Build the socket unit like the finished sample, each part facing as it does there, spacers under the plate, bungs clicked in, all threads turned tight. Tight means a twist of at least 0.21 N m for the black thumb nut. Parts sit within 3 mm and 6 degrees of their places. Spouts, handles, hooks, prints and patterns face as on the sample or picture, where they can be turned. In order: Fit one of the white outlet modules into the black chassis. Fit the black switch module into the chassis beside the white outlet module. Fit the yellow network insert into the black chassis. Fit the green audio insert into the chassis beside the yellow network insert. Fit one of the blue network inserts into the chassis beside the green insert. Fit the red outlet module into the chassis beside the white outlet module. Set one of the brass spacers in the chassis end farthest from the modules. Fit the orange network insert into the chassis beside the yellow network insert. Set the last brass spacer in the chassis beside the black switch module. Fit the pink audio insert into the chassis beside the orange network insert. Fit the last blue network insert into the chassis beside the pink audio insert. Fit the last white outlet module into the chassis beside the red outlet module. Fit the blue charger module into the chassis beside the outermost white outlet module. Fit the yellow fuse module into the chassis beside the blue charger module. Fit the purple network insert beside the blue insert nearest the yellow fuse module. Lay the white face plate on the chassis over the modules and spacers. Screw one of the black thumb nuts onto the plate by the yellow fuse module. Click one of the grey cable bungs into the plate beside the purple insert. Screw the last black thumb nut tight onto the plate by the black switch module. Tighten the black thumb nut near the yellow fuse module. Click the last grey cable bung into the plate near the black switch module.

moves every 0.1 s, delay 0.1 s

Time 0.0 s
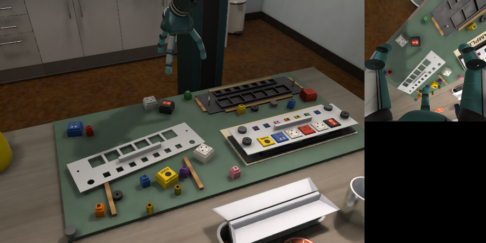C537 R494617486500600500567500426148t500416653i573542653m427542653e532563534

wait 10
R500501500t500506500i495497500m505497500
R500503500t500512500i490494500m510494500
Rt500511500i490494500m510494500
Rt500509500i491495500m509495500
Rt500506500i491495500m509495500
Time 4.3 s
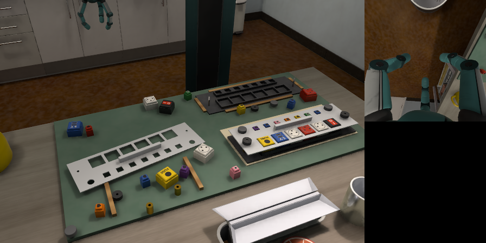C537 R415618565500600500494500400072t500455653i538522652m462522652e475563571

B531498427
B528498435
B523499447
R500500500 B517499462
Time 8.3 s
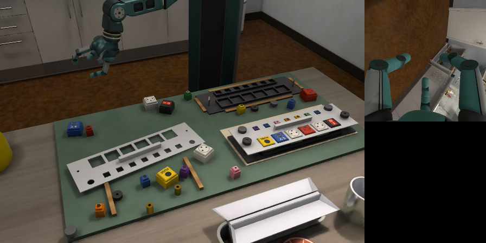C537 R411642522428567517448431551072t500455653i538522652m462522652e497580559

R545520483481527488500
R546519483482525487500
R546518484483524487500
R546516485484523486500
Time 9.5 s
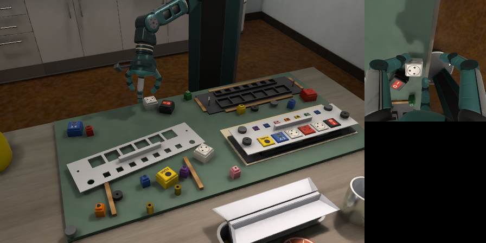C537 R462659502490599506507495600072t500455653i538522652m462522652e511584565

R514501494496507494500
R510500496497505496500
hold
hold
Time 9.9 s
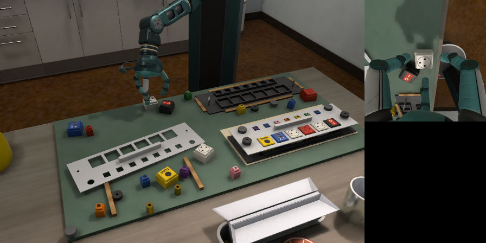C537 R469660500499600500516500599072t500455653i538522652m462522652e513585566

R500500500
hold
hold
R500500500500500499500
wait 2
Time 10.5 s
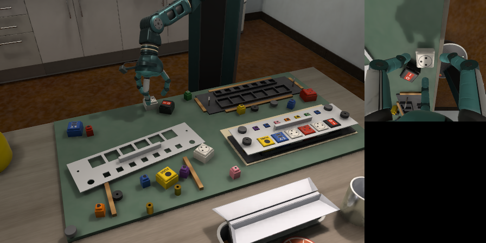C537 R470660500500600500517500599072t500455653i538522652m462522652e513585566

hold
R500500500
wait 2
R500506500t500506500i495497500m505497500
R499513500t500511500i490494500m510494500
R499517500t500512500i490494500m510494500
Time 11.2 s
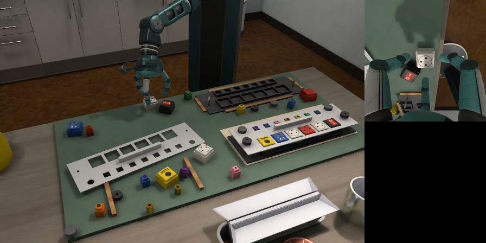C537 R470661500500600500517500599070t500456653i537522652m463522652e513585566

R499516500t500512500i489494500m511494500
R501511500t500507498i492495497m508495497
R501505501t500515494i480488491m518489492
Rt500524489i469482483m526485484
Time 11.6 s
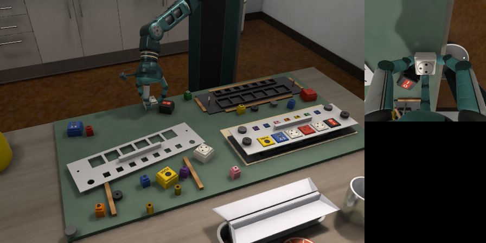C537 R469666499500600500517500599047t500468653i529517653m475514652e511584564

Rt500526488i467481481m524486485
Ri468481482m522487487
hold
hold
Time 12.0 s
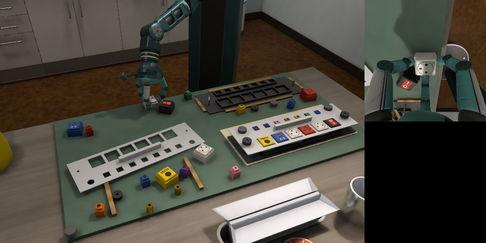C537 R469667499500600500517500599041t500469651i528516652m480512649e511584564

R501492501
R504482501501497500500
R514469502500488500500
R528464505500478500500
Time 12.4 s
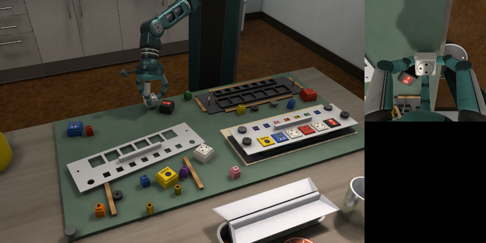C537 R471662500500600500514500599041t500469652i528516652m480512649e512585566

R540472507500469500500
R547486508500463500500
R550496508501460499500
R550499508501459499500i468480482m521488488
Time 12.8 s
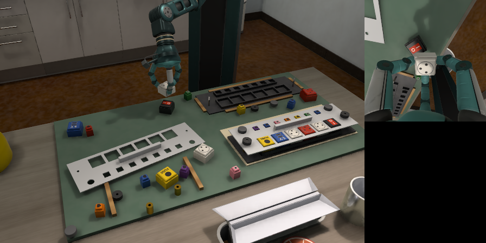C537 R487652503499600500469500595041t500469652i528516652m480512649e518586573

R550500508500459499500i468480482
R551500509500459499500i468480482
R551500509500460499500i469480482
R551500509500460499500i469480482
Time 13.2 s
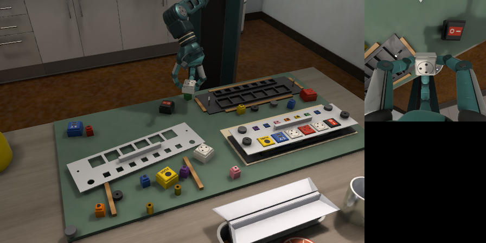C537 R507652506499600500423499563041t500469652i528516652m480512649e521586576

R551501509501459499500i469480482m521489489
R551501508501459499500i469480482m521489489
R551500508500460498500i469479482m521489489
R551500508500460498500i469479482m521489489
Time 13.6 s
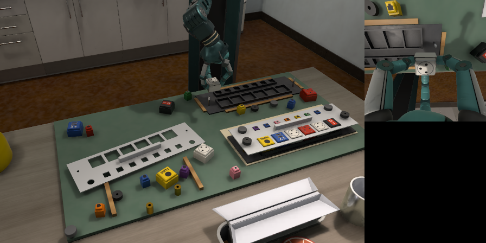C537 R528653509499600500401499512041t500469652i528516652m480512649e521586576

R551500509501460499500i469479482m521489489
R551500508501459499500i469479482m521489489
R551500508500459499500i469479482m521489489
R550500508500460498500i469479482m521489489
